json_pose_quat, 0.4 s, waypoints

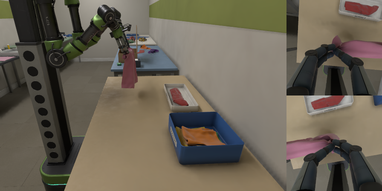R 447 -104 325, 37 0 -93, -12 -99 -5, 0, tips 0 -7 145, 12 4 147, -12 4 146. L 445 106 322, 36 0 -93, 4 -100 2, 0, tips 0 5 145, 12 -5 146, -12 -7 146. Base. Camera 497 -1219 524, 4 91 -40, 100 -5 0
{"right": {"position": [0.447, -0.104, 0.325], "rotation": [0.012, -0.980, 0.065, -0.186], "gripper": 0.000, "thumb": [0.000, -0.007, 0.145], "index": [0.012, 0.004, 0.147], "middle": [-0.012, 0.004, 0.146]}, "left": {"position": [0.445, 0.106, 0.322], "rotation": [0.005, 0.983, 0.022, 0.183], "gripper": 0.000, "thumb": [0.000, 0.005, 0.145], "index": [0.012, -0.005, 0.146], "middle": [-0.012, -0.007, 0.146]}, "base": [0.000, 0.000, 0.000]}

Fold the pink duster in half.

{"right": {"position": [0.451, -0.103, 0.331], "rotation": [0.013, -0.979, 0.066, -0.192], "thumb": [0.000, 0.021, 0.128], "index": [0.012, -0.019, 0.133], "middle": [-0.012, -0.017, 0.134]}, "left": {"position": [0.449, 0.107, 0.331], "rotation": [0.003, 0.982, 0.018, 0.189], "thumb": [0.000, -0.022, 0.127], "index": [0.012, 0.014, 0.135], "middle": [-0.012, 0.014, 0.135]}}
